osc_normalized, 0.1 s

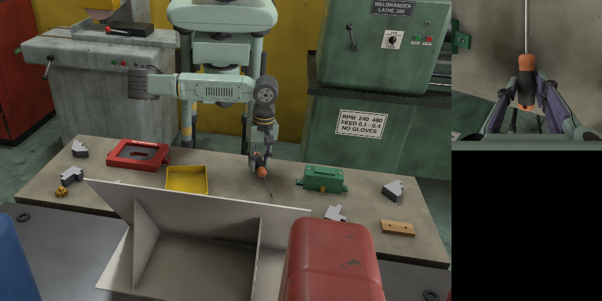R 556 129 936, 0 0 -100, 18 -98 0, 32. Base. Camera 1521 4 1594, -84 2 -54, 0 100 3

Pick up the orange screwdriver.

[0.000, 0.001, 0.093, 0.000, 0.000, 0.000, 0.52, 0.000, 0.000, 0.000]
